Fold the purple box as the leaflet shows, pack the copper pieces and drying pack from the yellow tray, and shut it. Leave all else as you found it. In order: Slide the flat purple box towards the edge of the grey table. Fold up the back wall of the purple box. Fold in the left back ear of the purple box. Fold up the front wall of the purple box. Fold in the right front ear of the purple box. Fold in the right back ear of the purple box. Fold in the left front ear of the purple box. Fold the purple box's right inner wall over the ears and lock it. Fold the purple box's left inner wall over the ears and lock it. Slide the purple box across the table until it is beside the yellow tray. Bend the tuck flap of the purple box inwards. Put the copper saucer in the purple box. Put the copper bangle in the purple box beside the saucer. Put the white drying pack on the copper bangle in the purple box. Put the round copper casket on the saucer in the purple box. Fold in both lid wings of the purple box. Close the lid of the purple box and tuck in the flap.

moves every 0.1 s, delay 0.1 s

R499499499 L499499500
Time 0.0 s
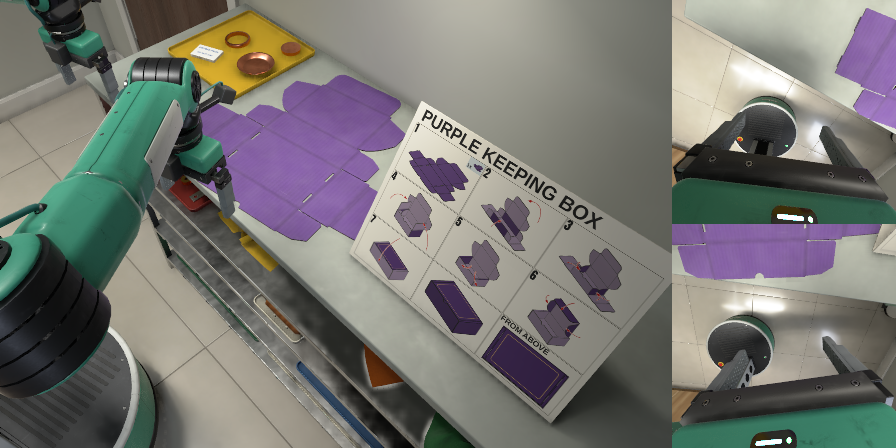C553 R446667387500600499587500452110e440595296 L380673464500600500588501452110e298635502

B499496497
B496487489
B492474479
B488461470
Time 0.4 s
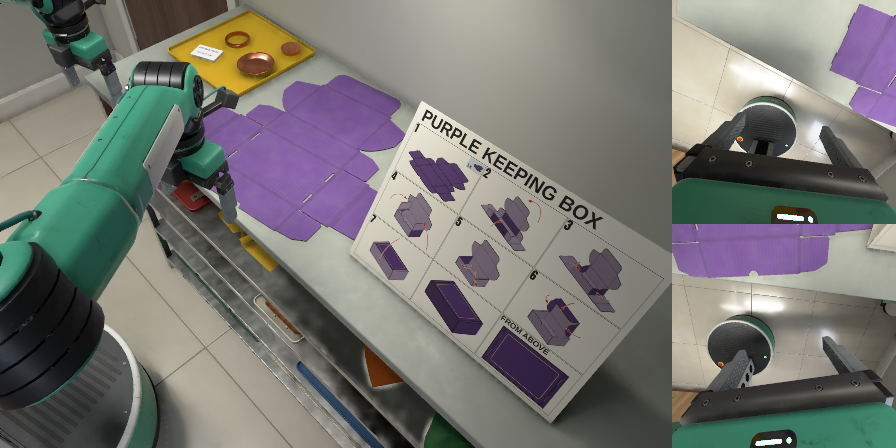C553 R448667382500600499586499450110e441595292 L384673461500600500587500450110e301635500

B484451463
L501499497 B482445457
R499499499 B480442454
B480442453
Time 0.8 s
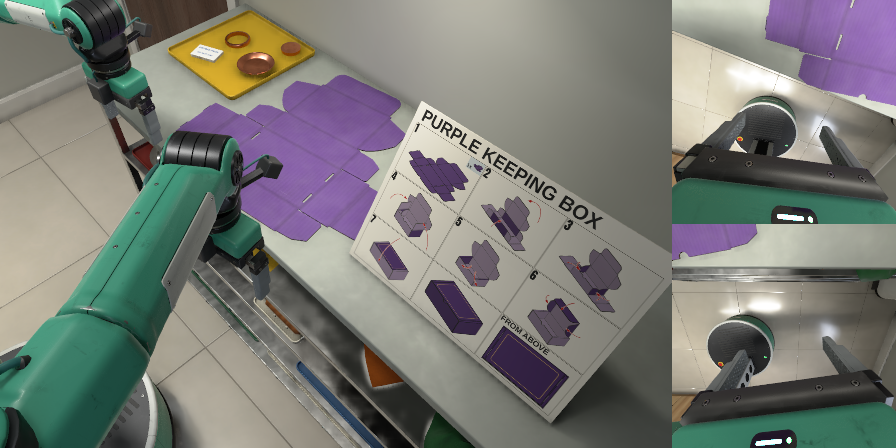C553 R463668352500600499581500441110e446595262 L407673437499600500581501442110e330635484

B481445456
B484451460
B487459467
B491471476
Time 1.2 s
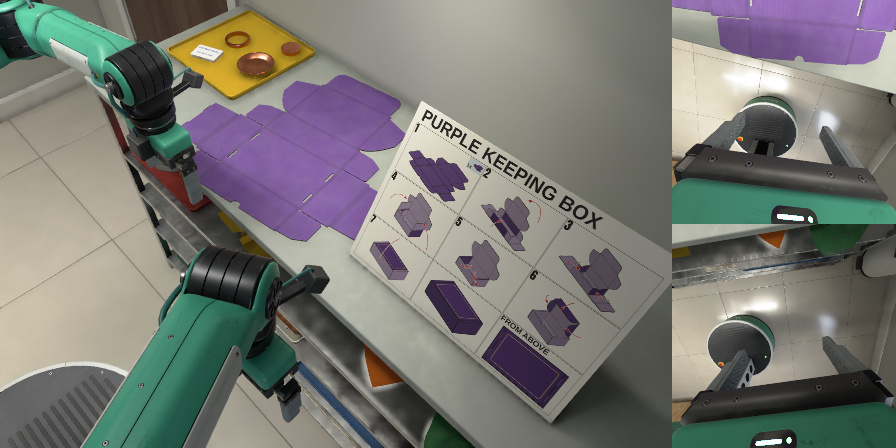C553 R477668308500600500572500430110e448595225 L434673400499600501572501430110e362635461

B495484487
hold
hold
hold
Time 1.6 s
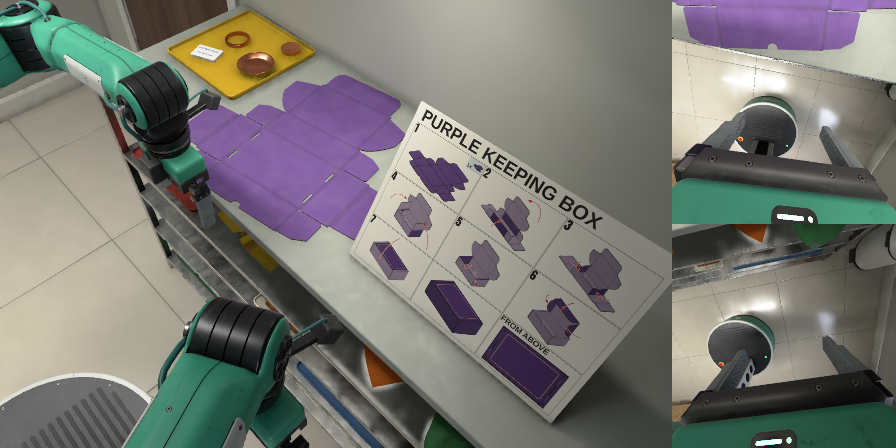C553 R479667298500600499569500428110e447596212 L440673392499600501570501428110e372635452

hold
hold
hold
hold
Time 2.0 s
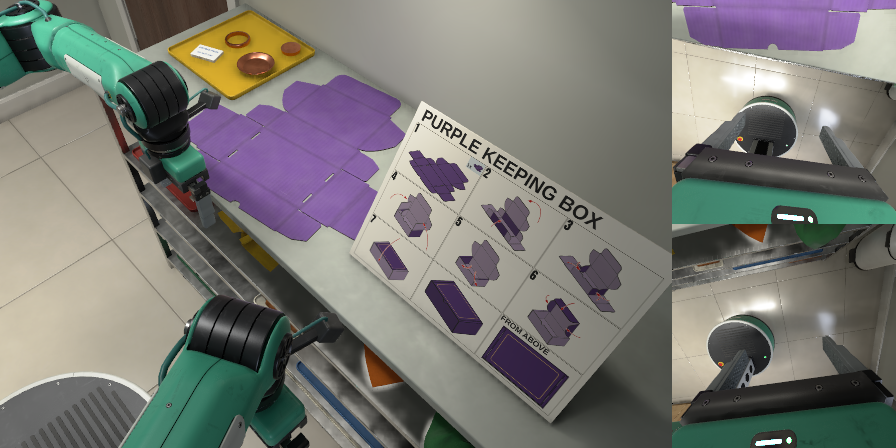C553 R480667298500600499569500428110e447596212 L440673391499600501570501428110e372635452

hold
hold
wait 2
L498499499499500500500
L497500497497499501500
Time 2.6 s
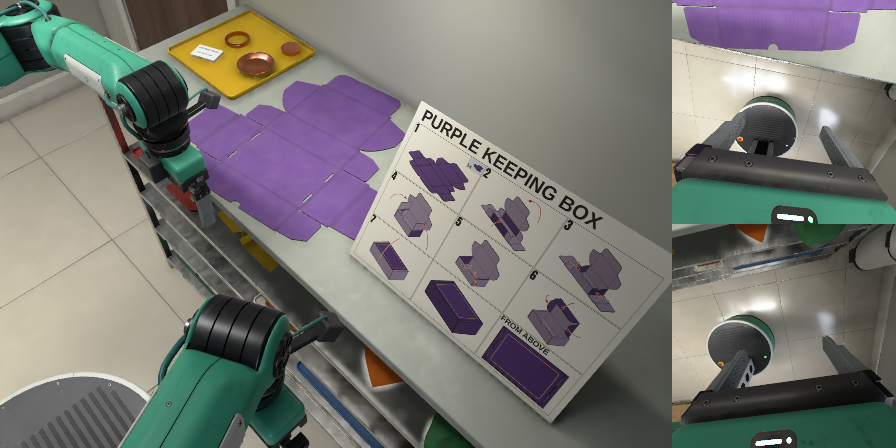C553 R479667298500600499569500428110e447596213 L440673392500600501570501428110e372635452

L496500494495498501500e500503501
L496500491492497501500e498502502
L495499489490496502500e497501503
L493499487487495503500e494505505
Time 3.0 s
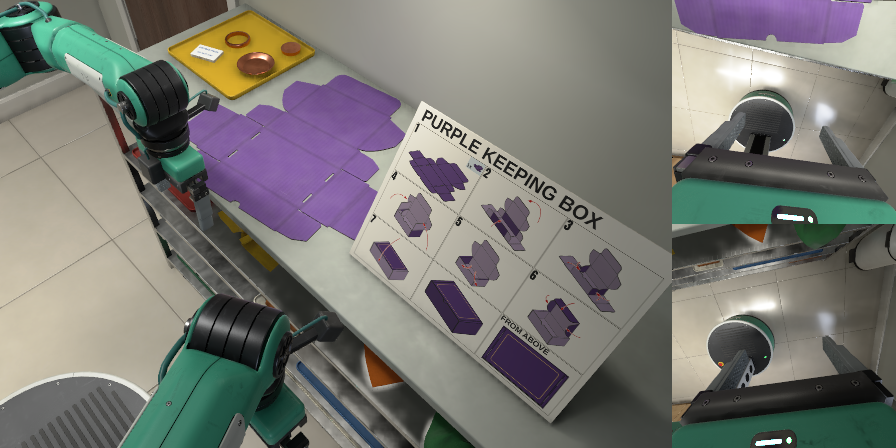C553 R480667298500600499569500428110e447595213 L439673389498600493571496430110e371636452

L493497484485494504500e494508505
L492495481483493505500e494506505
L492492480481492506500e494507505
Re502500501 L493487479479490506500e492509506
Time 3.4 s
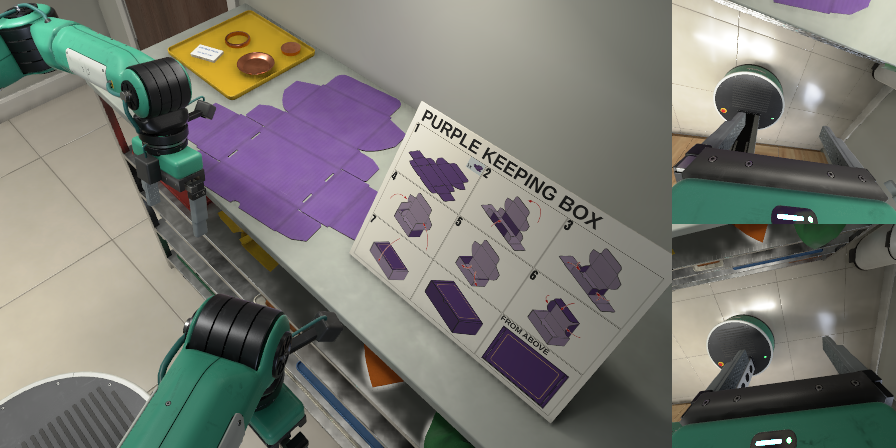C553 R479668298500600499569500428110e447596213 L436673382494596472578487439110e369638455

L494484478476489508500e490512507
L494479479475488509500e491510506
L496475481473486511500e488511508
L499467483472484513500e487512508
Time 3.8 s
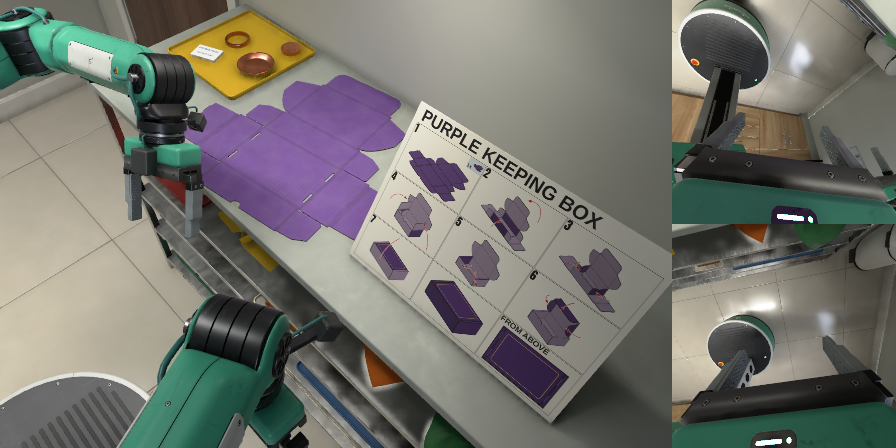C553 R479667298500600499569500428110e447595213 L434666373492580440588478459110e365642458

L502462487470483515500e488513507
L506458493469483516500e487513507
L510455501468482518500e483513509
L514451509466481520500e484512508
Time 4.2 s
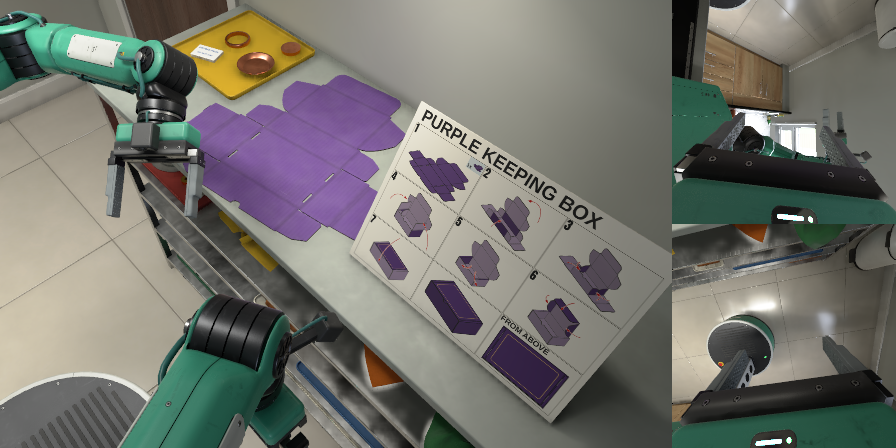C553 R479667298500600499569500428110e447595213 L435653367496550414598485486110e359646461

L518451518465481523500e482515508
L522451529464481525500e482516507
L526455539463482527500e481515507
L529461550462482528500e480514507
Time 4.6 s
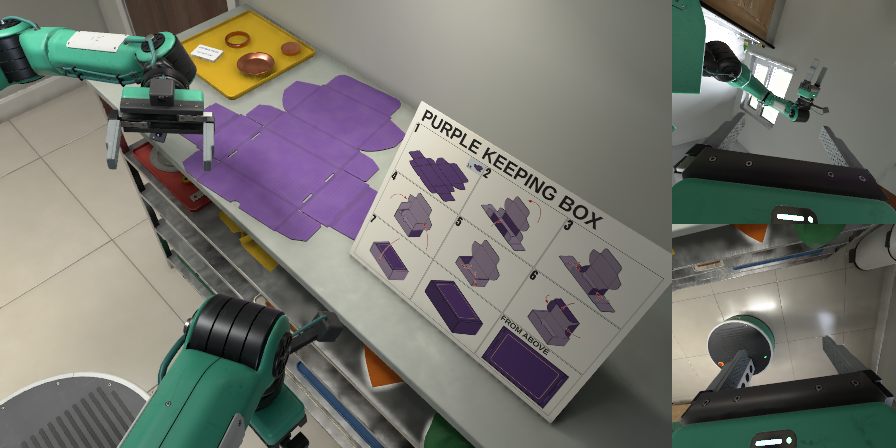C553 R479667298500600499569500428110e447595213 L444630375518498402596523517110e351651465

L530470560462483530500e478515507
L530479568461484531500e479514506
L529490574460485532500e479514505
L528502578459487533500e480514504
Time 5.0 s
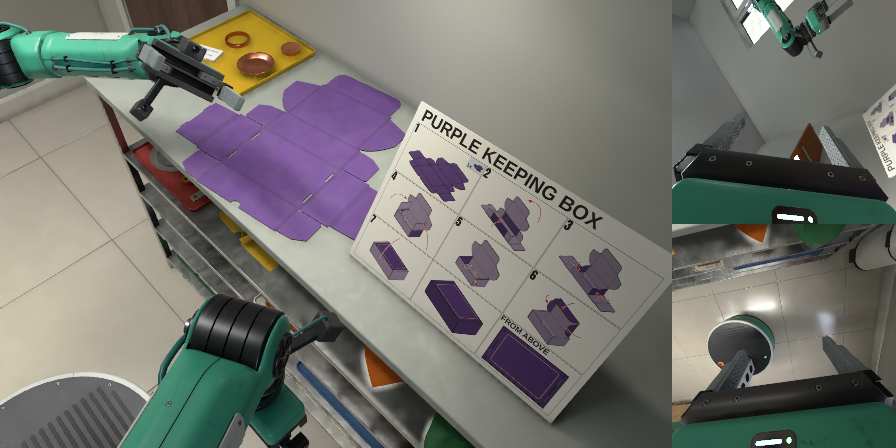C553 R479667298500600499569500428110e447596213 L457617399551461423570570512110e342656468

L528515579458488535500e481510504
L528528577457488538500e484504504
L527540573455489541500e487499504
L521549565454490542500
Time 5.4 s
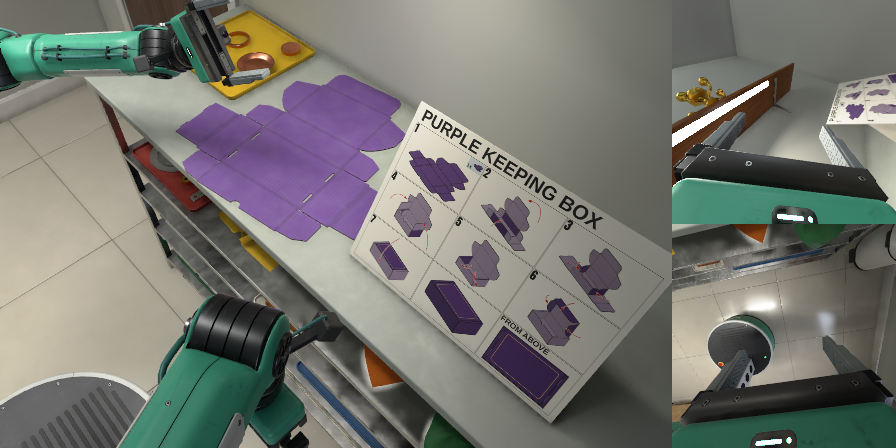C553 R479667298500600499569500428110e447595212 L469623433584461462527591468110e333660470

L513555554455490541500
L504557543457490540500e496492503
L497556532461490539500e500491502
L492549522466489536500e504485502
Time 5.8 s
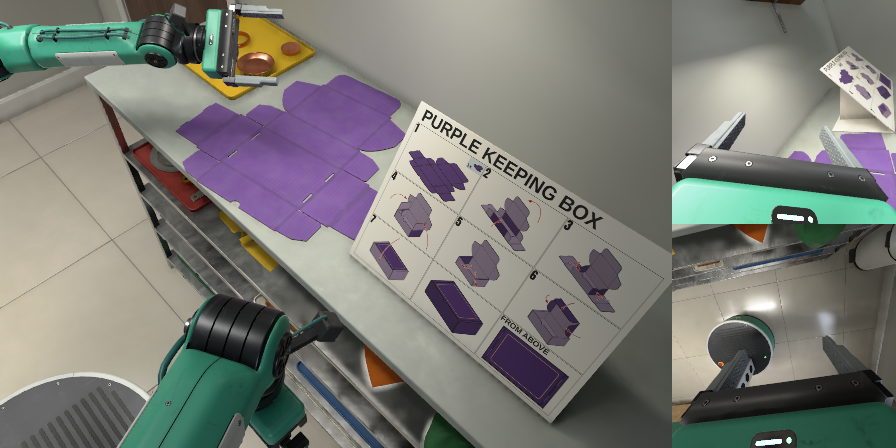C553 R479667298500600499569500428110e447596212 L476646458599503490490553416110e330656472

L488541516471487534500e507478502
L485532513476486533500e510475501
L481525511479485531500e512475500
L477519510482484530500e512476499
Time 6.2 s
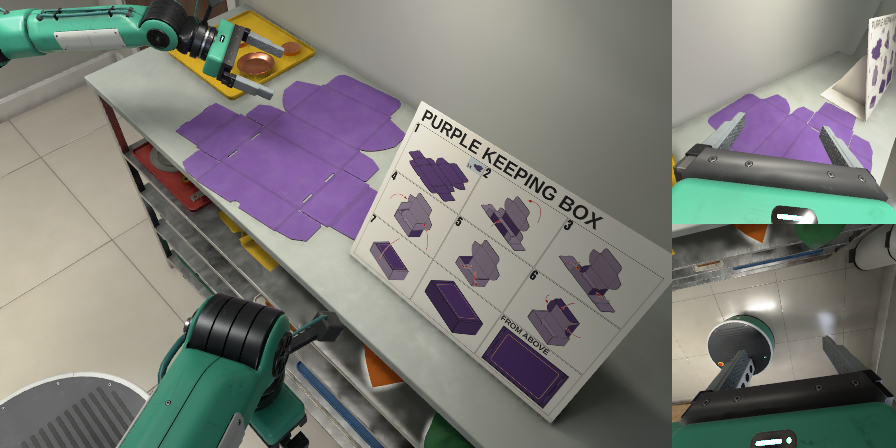C553 R479667298500600499569500428110e447595212 L472665466587549495493504400110e332648472

L474514510485483528500e512475498
Re502501501 L472509510487482526500e510475498
Re501504500 L470505509489482524500e509476498
L468501508491482523500e510478497
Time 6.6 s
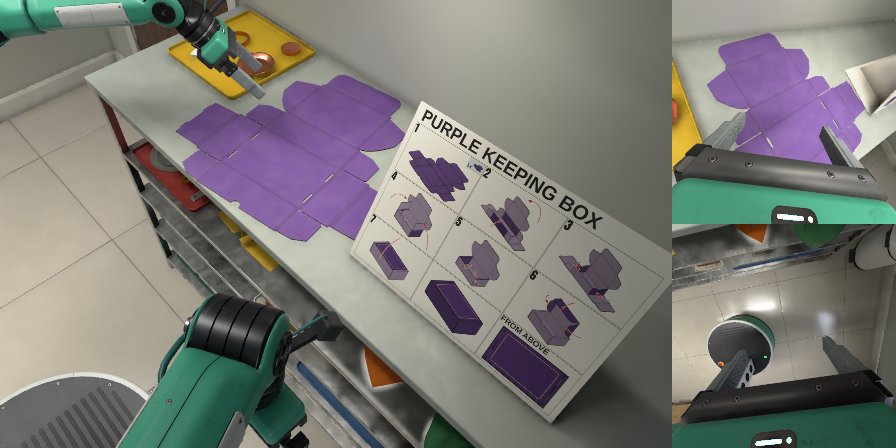C553 R479667298500600499569500428110e447595213 L461671470561579498522481404110e335638472

L469495507493482522500
L469494506494483520500
L471491504495484518500
L473490504497486516500
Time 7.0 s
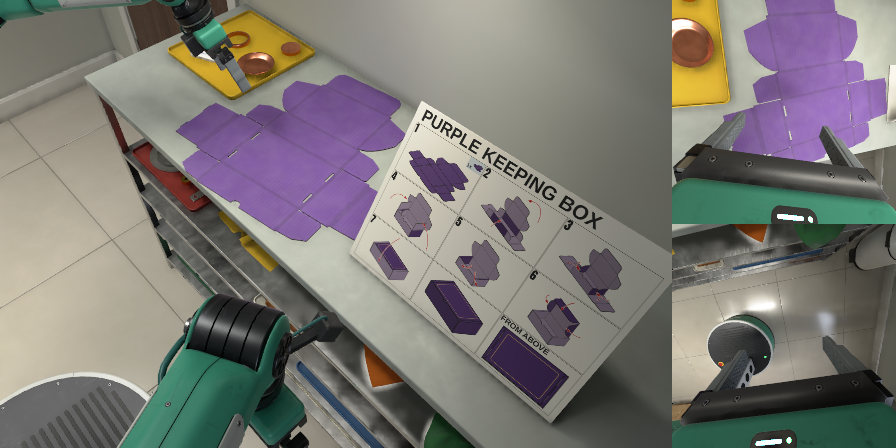C553 R479667298500600499569500428110e447596212 L448671473533594500552482417110e338629471

L475489503498487514500e505484497
L477489503498488512500e505484497
L480490502498490511500
L484491501499492509500
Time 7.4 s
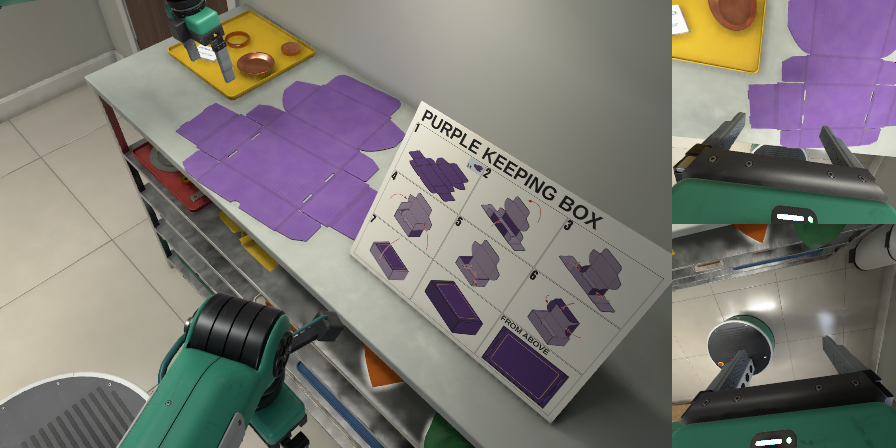C553 R480667298500600499569500428110e447595212 L438667474513599501571491430110e339622470

L487492501500493507500
L490494501500495505500
L493495500500497503500
L496497500
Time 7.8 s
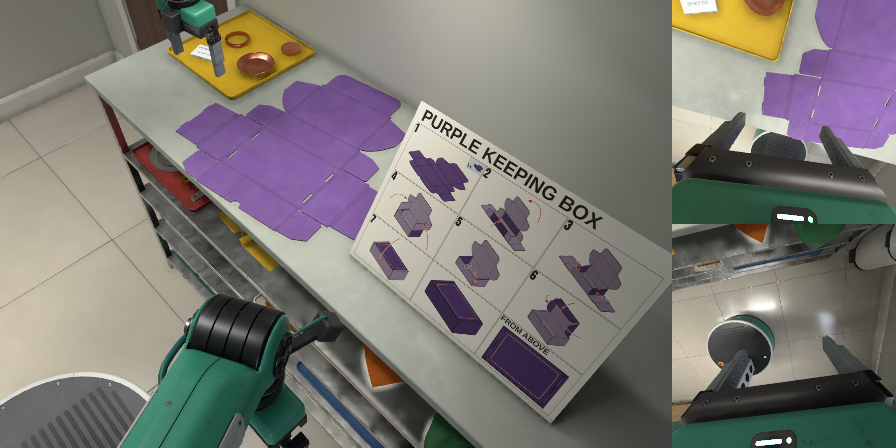C553 R480667298500600499569500428110e447596212 L433664475501600500579499438110e340619469

hold
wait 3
L498499500
L497499500
hold
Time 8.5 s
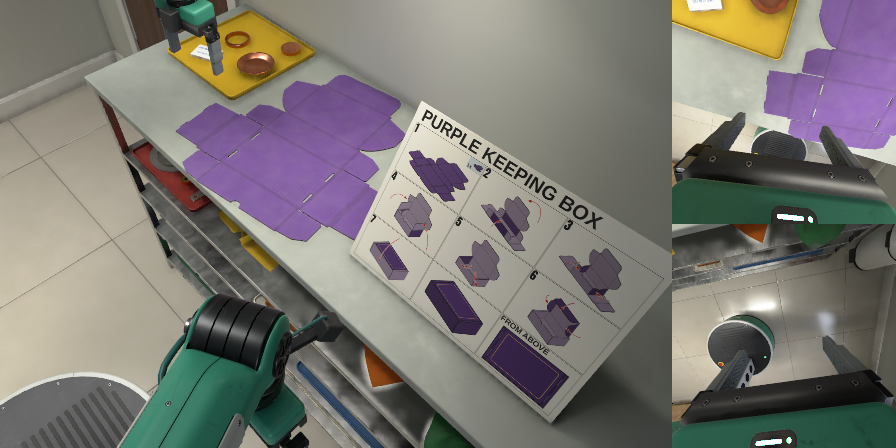C553 R479667298500600499569500428110e447596212 L432663475500600500579500439110e340619469

hold
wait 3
R499499500501501500500
R500500500502501501500e503508497
R501501499502502501500e504513495
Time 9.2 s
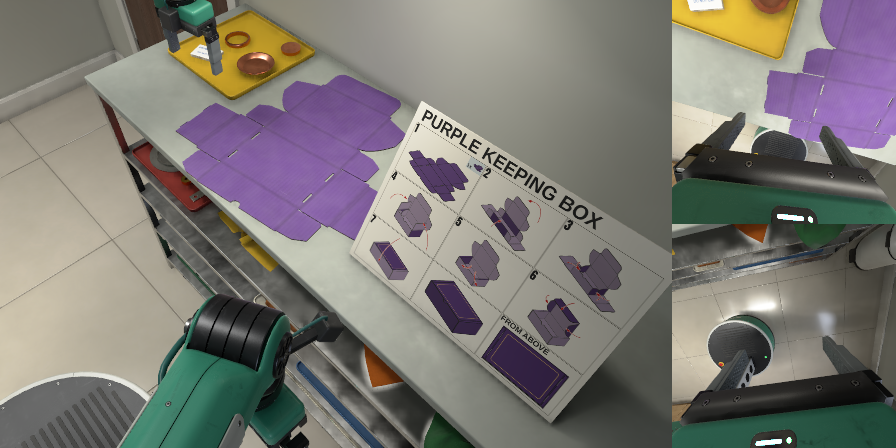C553 R479667298500600499569500428110e447596212 L432663475500600500579500439110e339619469

R502501499503502501500e504515496
R503502500504503502500e504517495
R503502502504503502500e506521495
R503503503504503503500e508524496
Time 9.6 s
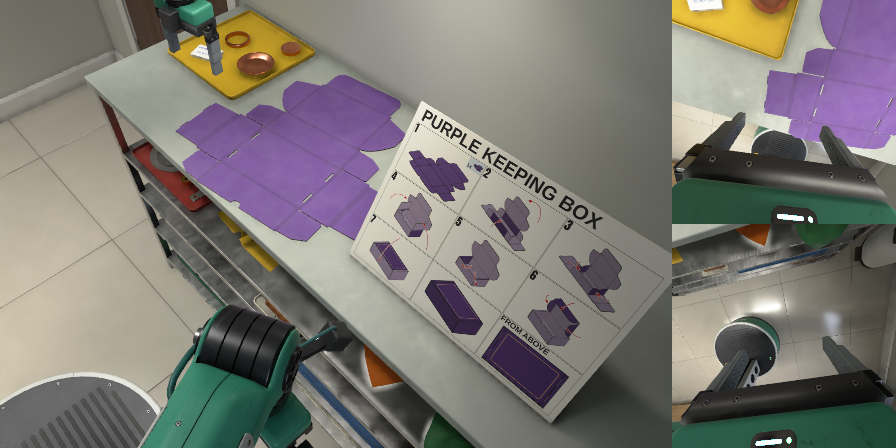C553 R481668298497600504566505425110e447601210 L432663475500600500579500439110e339619469

R503504504505502503500e508526496
R503504506505502503500e510529497
R504504508505502504500e513529501
R504505510505501504500e514530503
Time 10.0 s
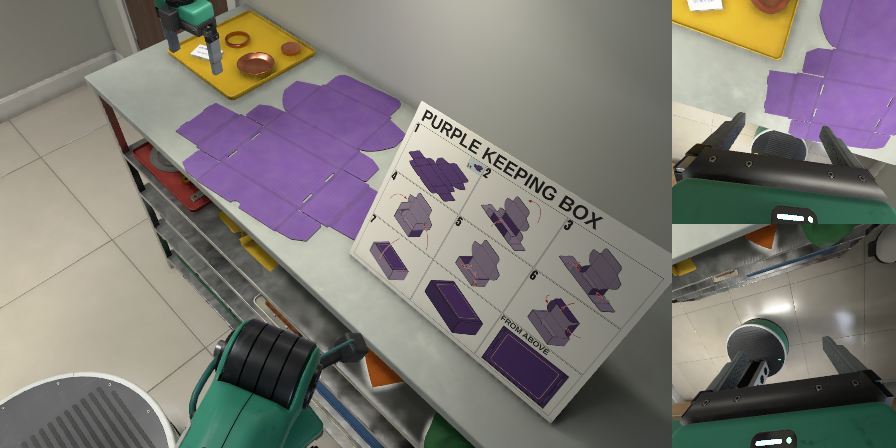C553 R483670300493599512563514424110e450612208 L432663475500600500579500439110e339619469

R503505513506501504500e514532504
R503504516505500504500e517532507
R503503519505499504500e520529512
R503502522504498504500e521526514
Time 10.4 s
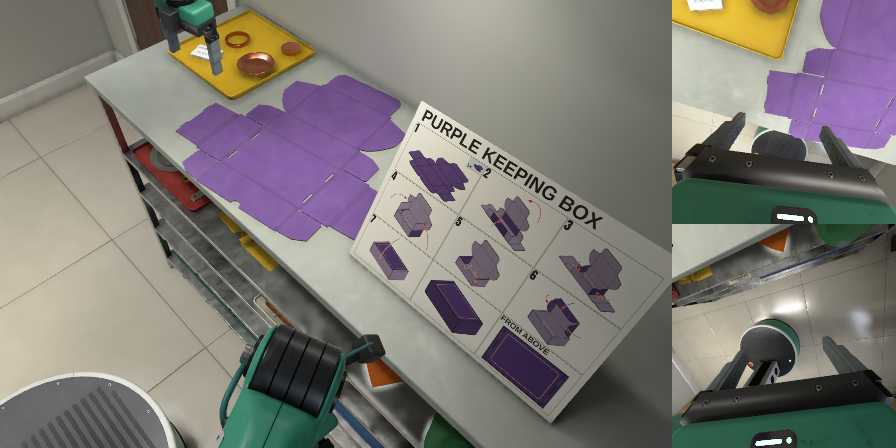C553 R485673305486597520561524424110e455624209 L432663475500600500579500439110e339619469

R503501524503497503500e523523518
R502499525502497503500
R501497527502496502500
R501495528501495501500e524512526 Le502502499
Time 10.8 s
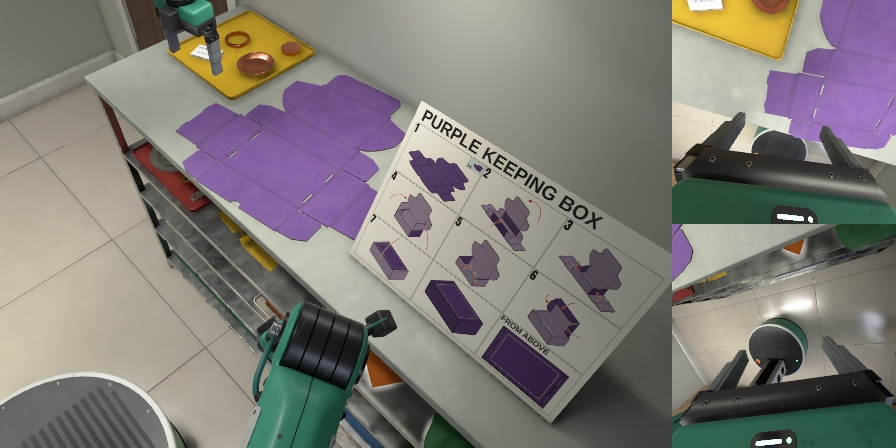C553 R486674314481595523562530428110e464634216 L432663475500600500579500439110e339619469

R501493529501495501500e525506528
R501489532500494500500e526501532
R501488530498494498500e524497533 Le502500499
R500487527497495497500e521492531 Le503501499
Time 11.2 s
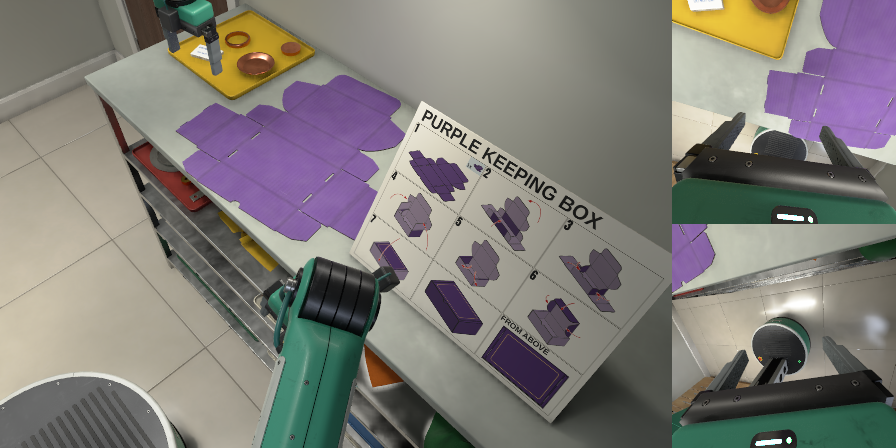C553 R488671328477594523567533433110e474637228 L432663475500600500579500439110e339619470

R500485525497495497500e518489532
R500483524497496496500e516484531
R500483521496496495500e514482529
R501482519496496495500e512481528
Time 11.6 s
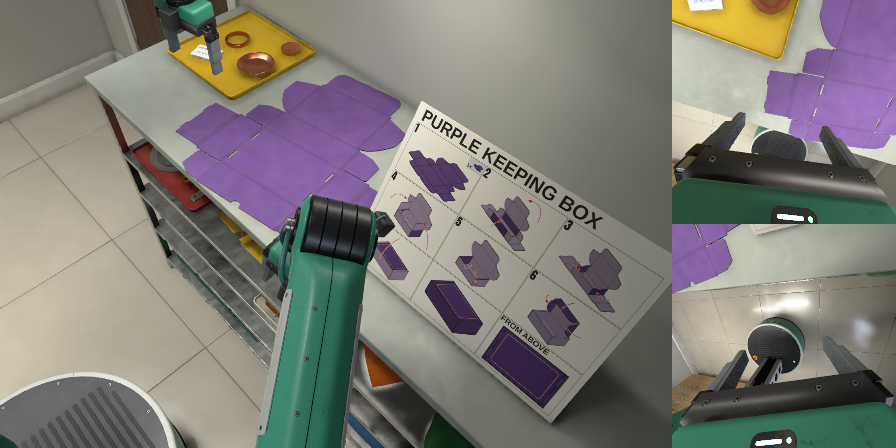C553 R488666338479596517572528437110e482632241 L432663475500600500579500439110e339619470

R501481517496497495500e509477525
R501482515496498494500e507477524
R501482513496499494500e505478522 L498499499
R501482510496499494500e503478519
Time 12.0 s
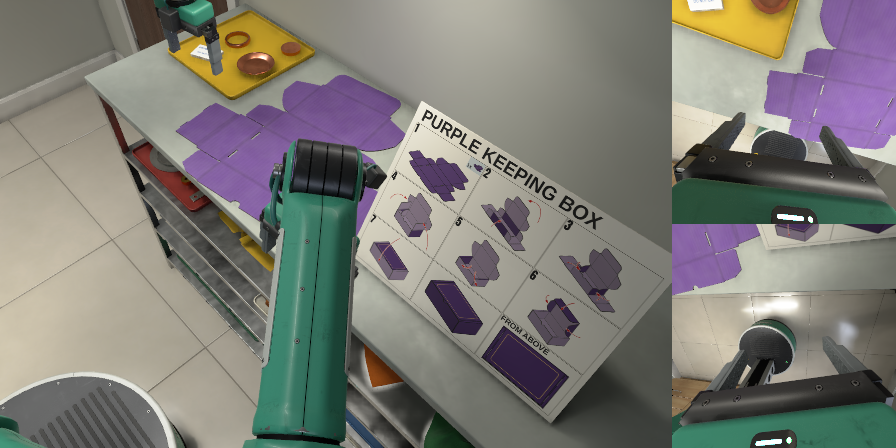C553 R489658347487599510578516439110e486623251 L432663475500600500579500439110e339619470

R502483508496499494500e502479517
R501484507496499495500e501481515
R501486505497500496500e500483513
R501488504498500496500e499485510
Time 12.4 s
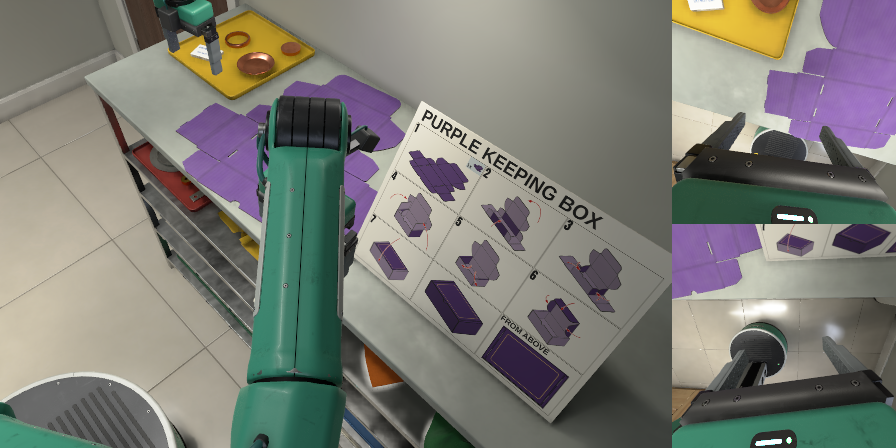C553 R490651351495600503579506440110e486614258 L431663475500600500579500439110e339619470

R500490503498500496500e499487508
R500493502
R500495501499500499500 L499499500
hold
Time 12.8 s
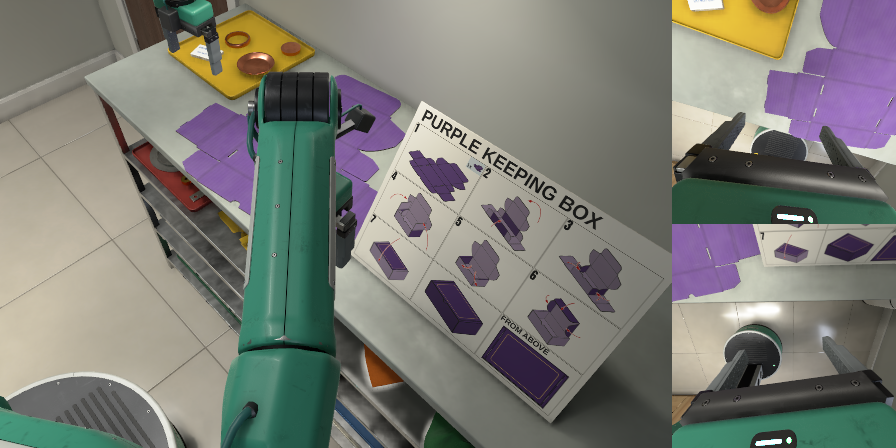C553 R491648352499600501579501439110e486609260 L431663475500600500579500439110e339619470

hold
hold
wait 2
R497498499
hold
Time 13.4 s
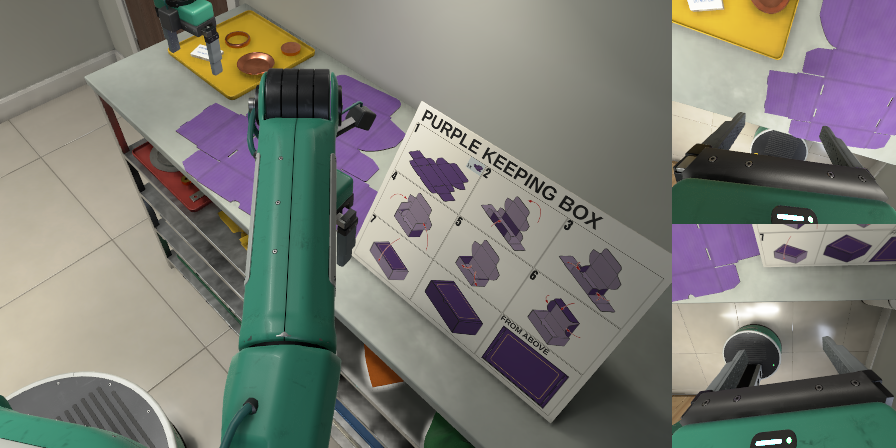C553 R491647352500600500579500439110e486609261 L432663475500600500579500439110e339619470

hold
hold
R500505528501500494460 L507509507500500500460
R503512556502499489460 L514519515500500500460
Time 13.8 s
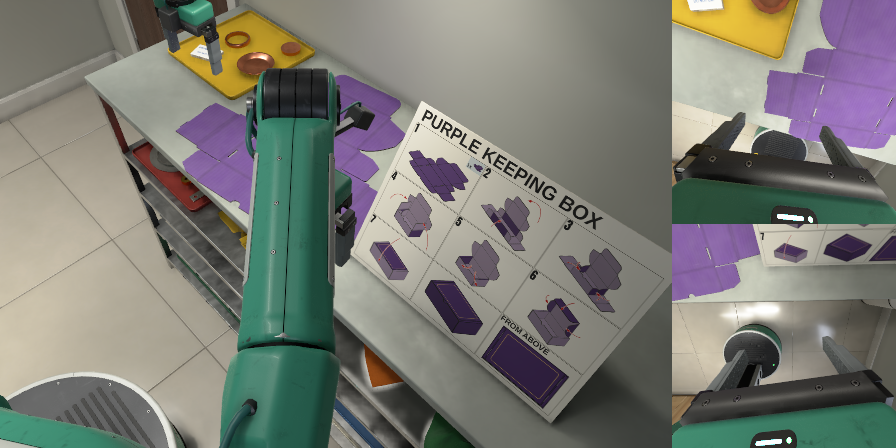C553 R491647353501600500579500439108e486609261 L432663475500600500579500439108e339619470

R505518569501499488460e506488561 L517525519499499501460
R507520566502499488466e503491561 L515523518500499500460
R511520561502499489500e501498558 L514520514500500499460
R515521557502499491500e500505557 L512519511500500500463
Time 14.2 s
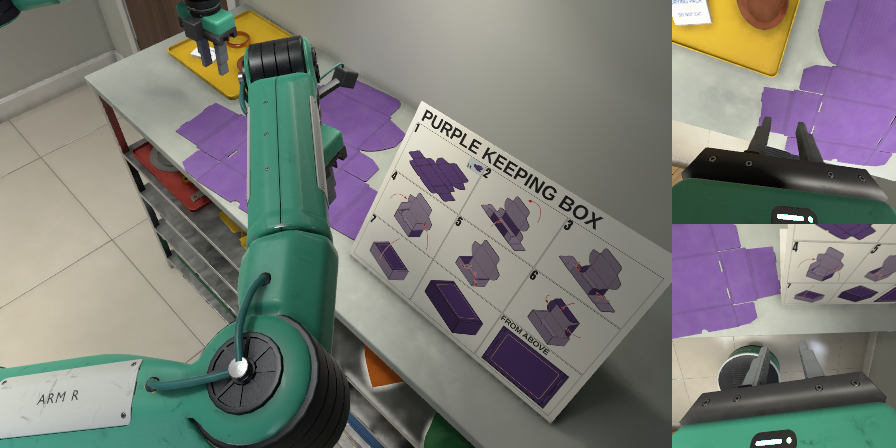C553 R494655381518598502579487440042e488604283 L439674483500600500580500440026e347624467

R521524555502499493500e498509554 L510520510
R527526553502499494500e496512553 L509519509
R532529553502500494500 L506519507
R534531554502500495500 L504517506
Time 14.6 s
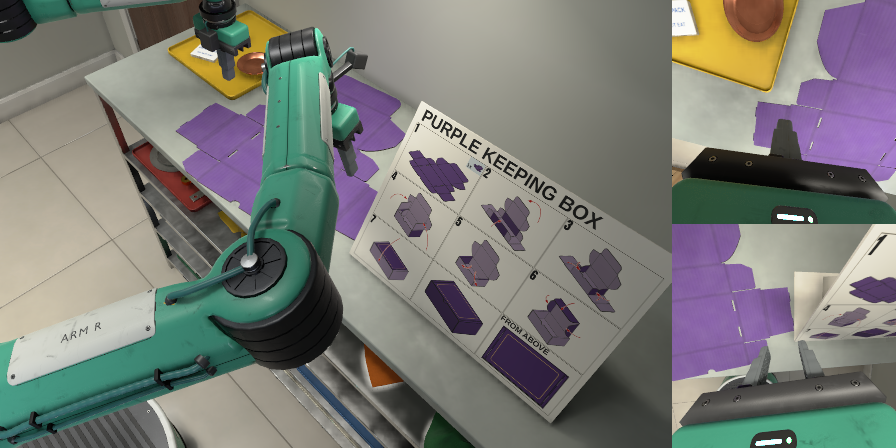C553 R505665404527596504578481441042e487607306 L444682487499600499580500440000e353628464

R533534550501499496500 L503517504
R531535544501499496500 L503517503
R525536533 L502516503
R518536521 L502516502e508508496
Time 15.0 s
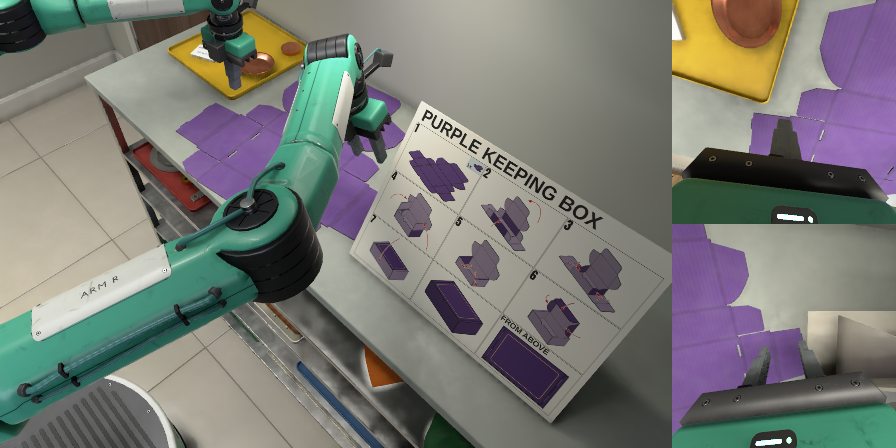C553 R518680425531595505578478441042e482617328 L446691489499600499580500440000e356633463

R516536510 L501515501e507508496
R514534502 L500513500e506507496
R508523499 L499509499
L500501499
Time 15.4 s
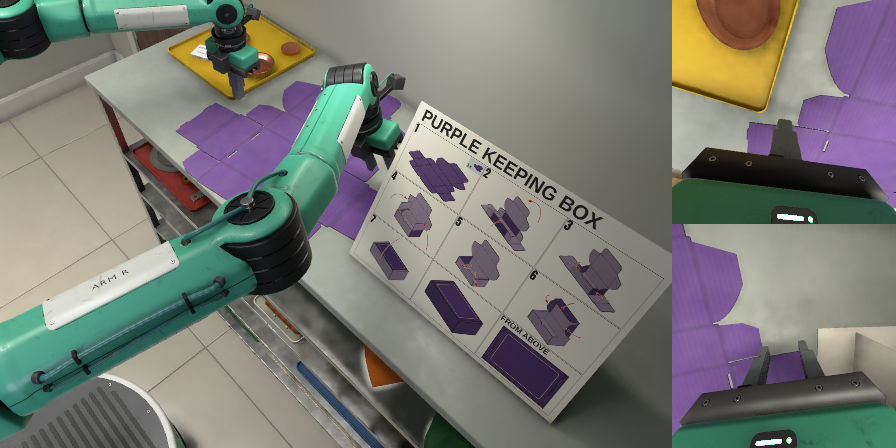C553 R525696429532595506577477441042e479628337 L446697490499600499580500440000e357636462

R499498499
hold
hold
hold
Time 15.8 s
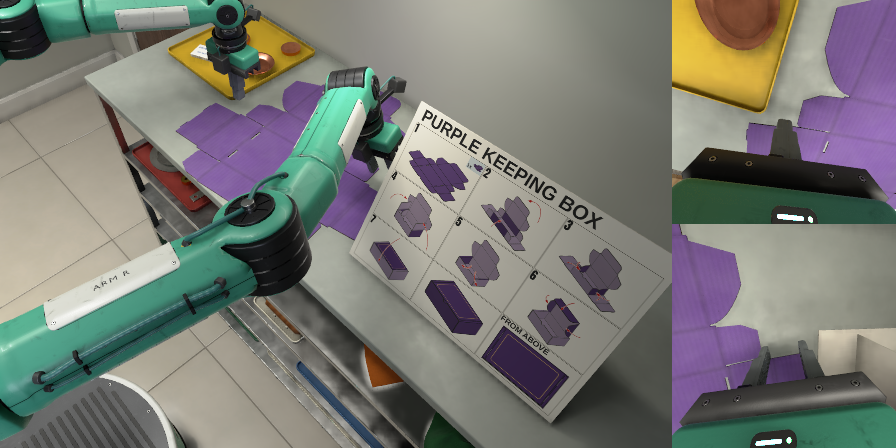C553 R525696429532594506577477441042e479629337 L446697490499600500580500440000e358636462

hold
R499499499 L499499498
hold
hold
hold
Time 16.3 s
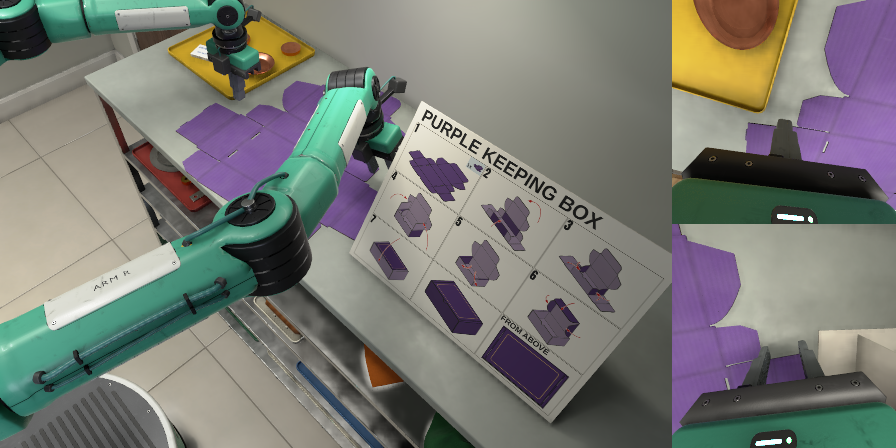C553 R525696429532594506577477441042e479629337 L446697490499600499580500440000e358636462

R501509499 L499510499
R502518499 L499521500
R501519498 L499522499
R499513496500501500500 L498515498
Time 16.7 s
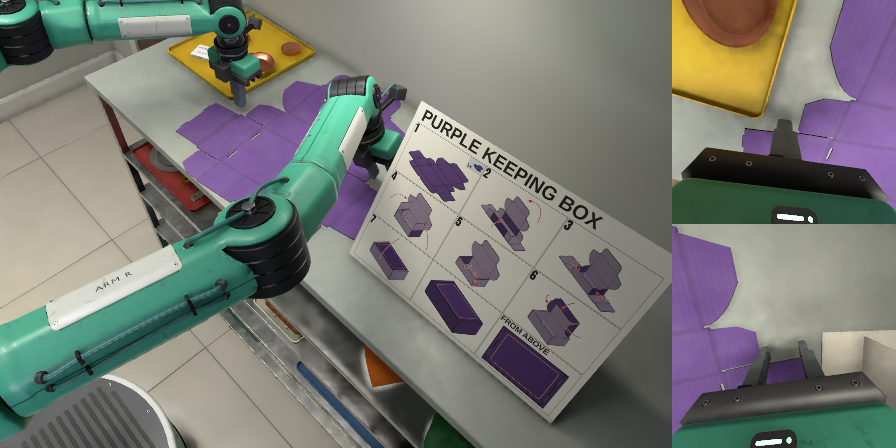C553 R526701429532595506578477441042e478632338 L446703490499600499580500440000e358638462

R495507494 L495507496
R491506493500501501500 L491505494500501500500
R483507490499501503500 L486505492
R474508487498502506500 L480505492499502501500
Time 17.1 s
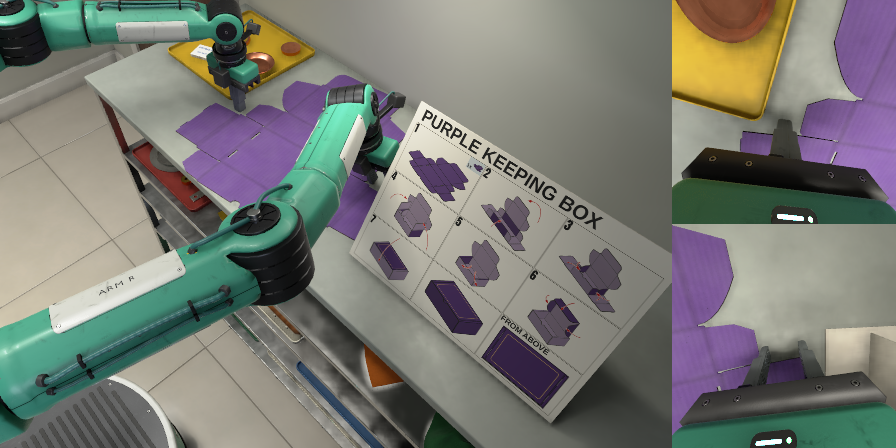C553 R525703428532594507576478439041e479633336 L446705490500600500579500439000e356640463

R466509484497503508500 L474505492499503501500
R459510482497503510500 L469505492499504501500e475501513
R452510479497504512500e506499486 L464505492499504502500e470500512
R445509477496504514500e507501486 L460505491499505502500e466500513
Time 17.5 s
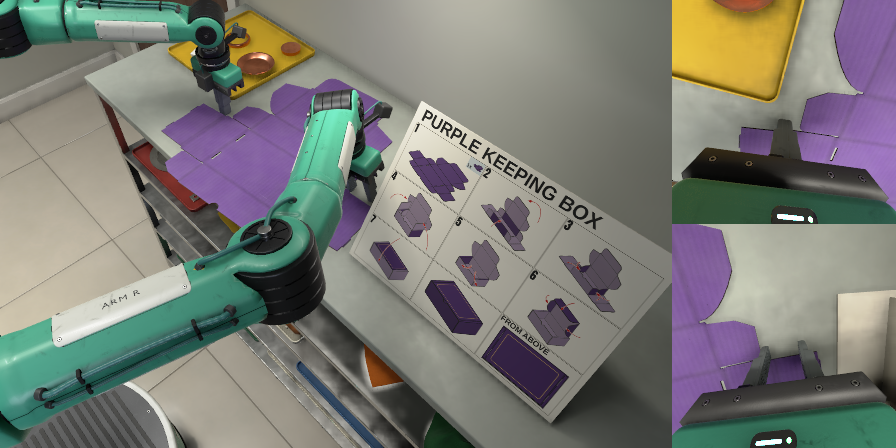C553 R512704422522597505574487434041e483631330 L436705486501600501576499435000e346639468

R438508475496505515500e507503486 L455505491499506502500e462500513
R440507475496505515500 L455505491499506501500e461502511
R459506482496503511500e503507492 L469505494e476502507
L485505497499501502500e494502501
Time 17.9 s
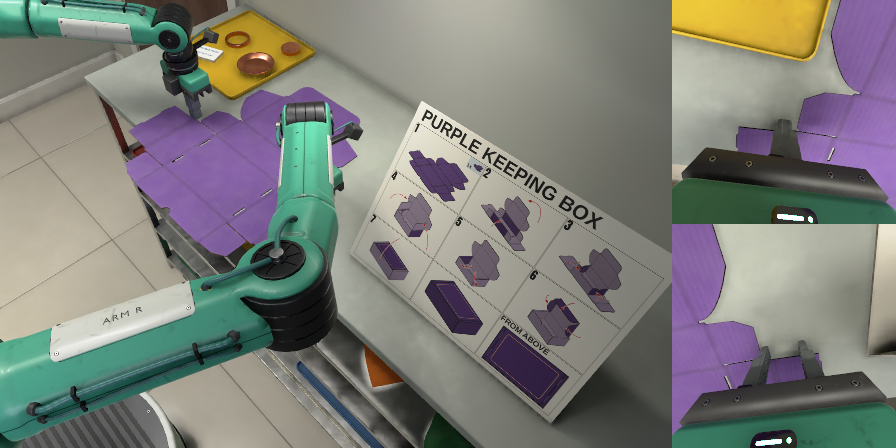C553 R490705412503600502569499428042e486629321 L420705482501600500571499429000e329638474

R494504497e499508503
Re499507502 Le502502499
L496505499500500501500
hold
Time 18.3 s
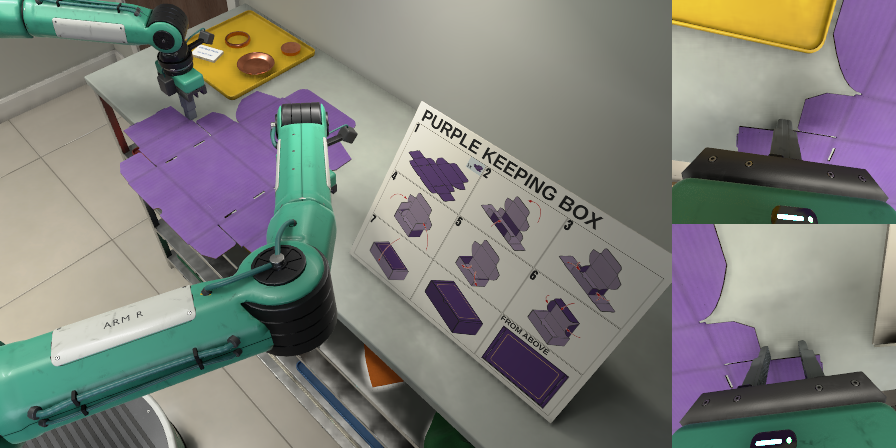C553 R488705412501600500570499428042e487631320 L419705482501600500570500429000e327638474

R498502498500500500500 L496503500499500500500
R500492498504500497500 L497493507495500497500
R500481497508501492500 L499483513490500493500
R484477495511501488500 L503481514488500489500
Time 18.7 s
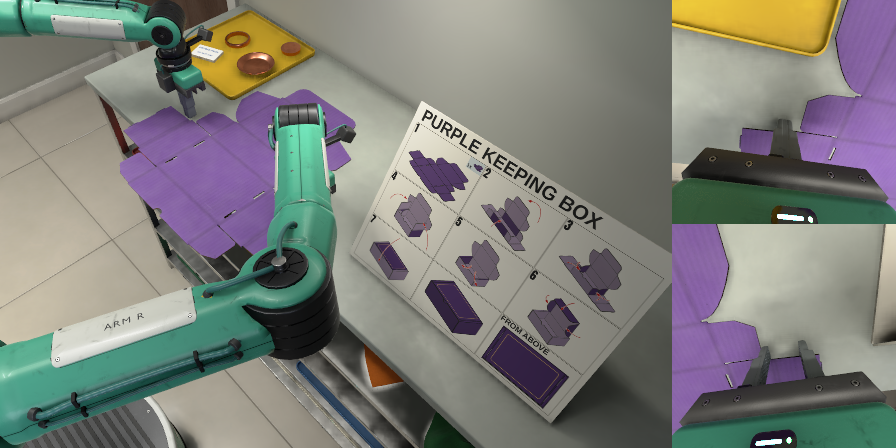C553 R488703411505600504570500428042e487630319 L419703485504600495570494429000e325638475

R461484493513500485500 L505489511488500487500
R441491493515500483500 L506495511487499485500
R429494494516500483500 L507497511487499483500
R426496496515500485500 L506498511487498483500
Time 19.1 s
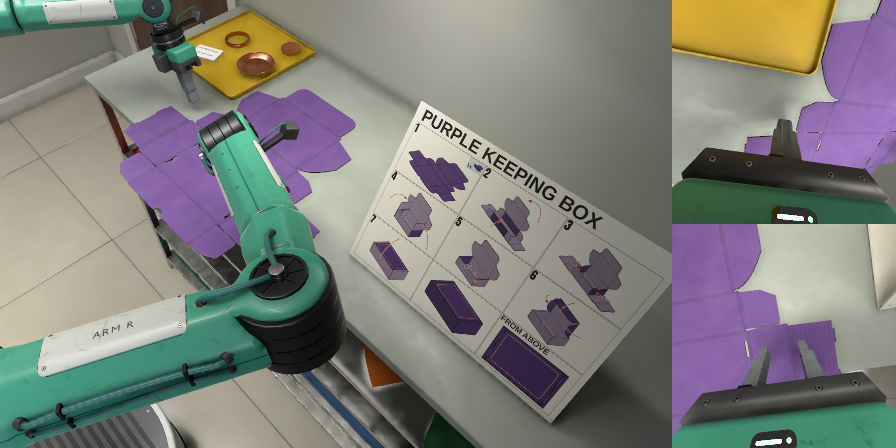C553 R470697409527593525569499428042e489623312 L421699490524594477567466433000e320642475

R430498498514500486500 L506498509486498482500e490519499
R439500502512500488500 L506498508486498482500e491519498
R448502506510500491500 L506498507487497482500
R454506508508500492500 L507498506487497483500
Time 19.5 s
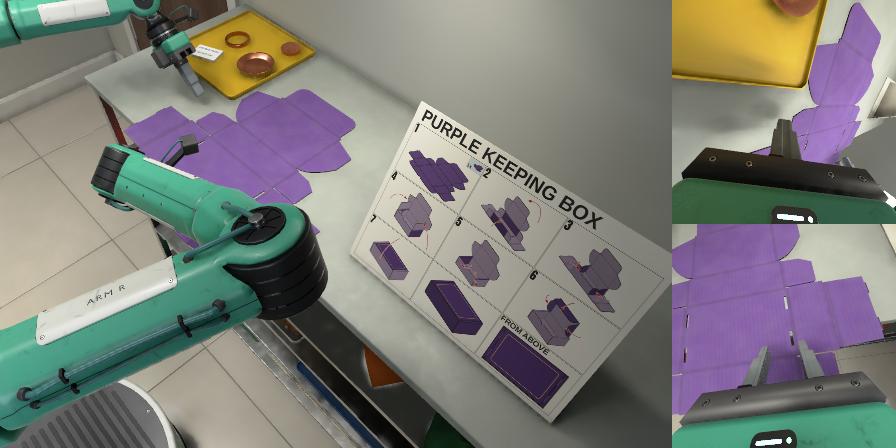C553 R441696409544579542569500428042e484622326 L424699494548578460555438445000e314650475

R459509508506500493500 L506498506487498484500
R471511506505500495500 L506499504488498486500
R484515503 L506500501490498487500
R495522501501500499500 L510500496490498488500
